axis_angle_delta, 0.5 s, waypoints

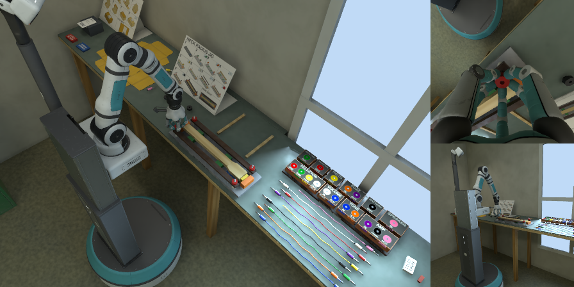R 421 13 94, 0 0 -100, 99 -13 0, 22, tips 0 -19 146, 18 -6 145, 11 16 146, -11 15 145, -18 -6 145. Base. Camera -278 -961 1446, 45 43 -78, 73 -69 3

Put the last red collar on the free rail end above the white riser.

position: 0.0 -0.1 -1.8; rotation: 0.44 0.88 0.17 0.2; gripper: 0.7; thumb: 0.0 0.8 -0.4; index: -0.9 0.2 -0.5; middle: -0.5 -0.9 -0.5; ring: 0.4 -0.7 -0.4; little: 0.7 0.3 -0.4
base: 0.0 0.0 0.0
